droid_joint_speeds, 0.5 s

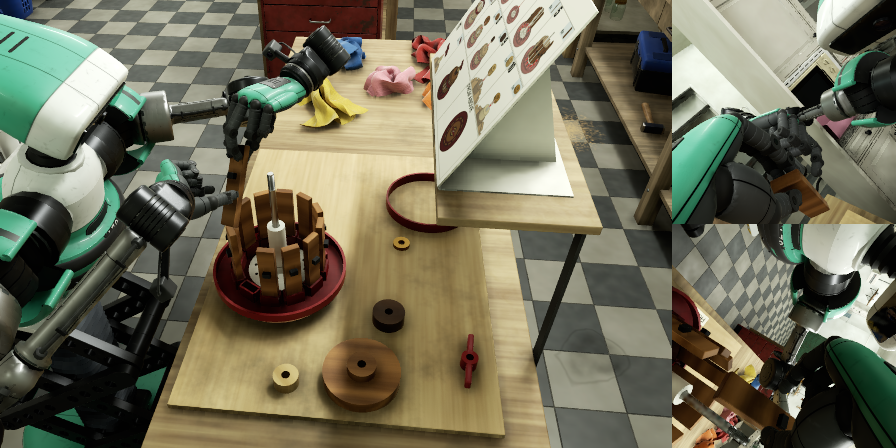R joints 117 72 -70 120 154 -66 -128, 397 -80 285, 51 76 -39, -86 47 -21, 22, tips 15 21 125, 15 71 126, 7 44 64, -10 43 56, -22 41 51. L joints 102 24 -48 79 144 -90 -52, 422 -18 320, -29 -50 -82, 51 65 -57, 7, tips 15 -34 124, 23 -56 126, 7 -56 125, -10 -41 57, -22 -40 52. Torso joints 153. Base. Camera 652 -749 826, -8 75 -66, 99 10 -1

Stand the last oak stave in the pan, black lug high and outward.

[0.15, 0.13, -0.02, -0.48, 0.05, -0.53, 0.73, 0.71, 0.000, 0.000, 0.000, 0.000, 0.003, 0.000, -0.001, -0.001, 0.013, 0.000, -0.004, 0.013, 0.002, -0.002, 0.013, 0.15, -0.23, -0.15, -0.17, -0.15, -0.04, 0.08, 1.00, 0.000, 0.000, 0.000, 0.000, 0.000, 0.000, 0.000, 0.000, 0.000, -0.002, -0.005, -0.004, -0.001, -0.002, -0.002, 0.002, 0.000, 0.000, 0.000]
